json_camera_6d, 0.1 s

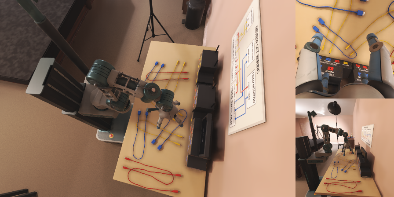R 124 98 884, 19 37 91, 66 -73 16, 160, tips 0 -93 158, 93 0 158, 0 93 158, -93 0 158. Base. Camera 1064, -10 -37 -92
{"arm": {"position": [0.124, 0.098, 0.884], "rotation": [-0.727, -0.573, 0.378, 0.661, -0.733, 0.159], "gripper": 0.160, "thumb": [0.000, -0.093, 0.158], "index": [0.093, 0.000, 0.158], "middle": [0.000, 0.093, 0.158], "ring": [-0.093, 0.000, 0.158]}, "base": [0.000, 0.000, 0.000]}

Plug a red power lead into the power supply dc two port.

{"arm": {"position": [0.129, 0.076, 0.892], "rotation": [-0.702, -0.599, 0.385, 0.687, -0.712, 0.147], "gripper": 0.160, "thumb": [0.000, -0.093, 0.158], "index": [0.093, 0.000, 0.158], "middle": [0.000, 0.093, 0.158], "ring": [-0.093, 0.000, 0.158]}, "base": [0.000, 0.000, 0.000]}
